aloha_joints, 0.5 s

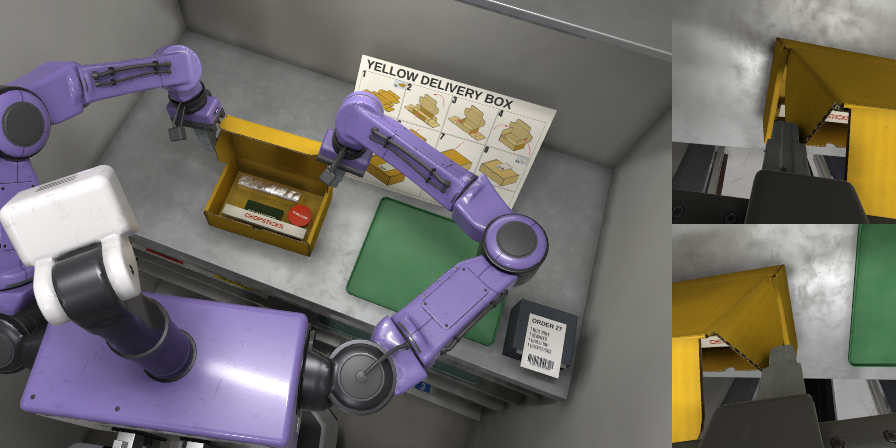R joints 101 50 79 104 -48 -94 90, 491 -163 197, -3 18 -98, -17 -97 -17, 0. L joints 134 5 23 86 5 -65 28, 538 106 196, -9 -15 -98, -17 -97 17, 0. Torso joints 788. Base. Camera -74 -209 1186, 42 3 -91, 13 -99 3
[2.336, 0.091, 0.399, 1.494, 0.093, -1.130, 0.486, 0.00, 1.756, 0.871, 1.371, 1.819, -0.844, -1.634, 1.571, 0.00, 0.788, 0.000, 0.000, 0.000]

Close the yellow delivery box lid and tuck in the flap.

[2.272, 0.058, 0.420, 1.395, 0.153, -1.251, 0.528, 0.00, 1.741, 0.801, 1.365, 1.721, -0.751, -1.666, 1.535, 0.00, 0.788, 0.000, 0.000, 0.000]
